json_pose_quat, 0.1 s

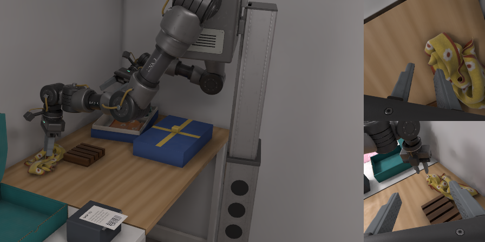R 421 -90 1030, 54 75 -38, 81 -59 0, 76. L 566 148 858, 11 9 -99, 60 -80 0, 32. Base. Camera -97 1488 1560, 13 -92 -36, -98 -17 7
{"right": {"position": [0.421, -0.090, 1.030], "rotation": [0.254, -0.739, -0.377, -0.497], "gripper": 0.076}, "left": {"position": [0.566, 0.148, 0.858], "rotation": [0.025, -0.946, -0.318, -0.066], "gripper": 0.032}, "base": [0.000, 0.000, 0.000]}

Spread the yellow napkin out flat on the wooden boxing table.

{"right": {"position": [0.421, -0.089, 1.030]}, "left": {"position": [0.566, 0.150, 0.854]}}
